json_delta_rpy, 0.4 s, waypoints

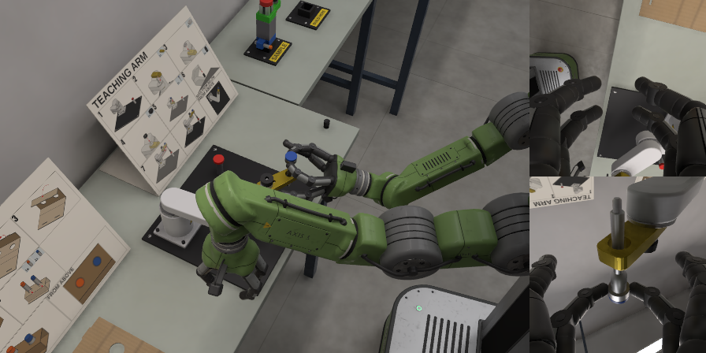R 587 42 215, 92 22 32, -23 97 -1, 125, tips 18 -72 147, 18 69 148, -18 19 146, -18 -18 146. L 606 356 240, 0 1 -100, 100 1 0, 34, tips 19 25 146, 18 -25 146, -18 -25 146, -18 25 146. Base. Camera 417 774 1155, 18 -58 -80, -95 -30 0

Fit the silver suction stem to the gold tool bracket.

{"right": {"position": {"x": -0.2, "y": 1.1, "z": -34.9}, "rotation": {"roll": 0.0, "pitch": 0.2, "yaw": 0.0}, "grip": 1.00, "thumb": {"thumb_x": 0.0, "thumb_y": -0.2, "thumb_z": -0.1}, "index": {"index_x": 0.0, "index_y": 0.3, "index_z": -0.1}, "middle": {"middle_x": 0.0, "middle_y": -14.9, "middle_z": -5.1}, "ring": {"ring_x": 0.0, "ring_y": 14.8, "ring_z": -5.0}}, "left": {"position": {"x": -0.3, "y": 0.0, "z": 0.1}, "thumb": {"thumb_x": -0.3, "thumb_y": 0.0, "thumb_z": 0.2}, "index": {"index_x": 0.0, "index_y": -0.7, "index_z": -0.2}, "middle": {"middle_x": 0.0, "middle_y": -0.1, "middle_z": 0.0}, "ring": {"ring_x": 0.0, "ring_y": 0.3, "ring_z": 0.1}}}
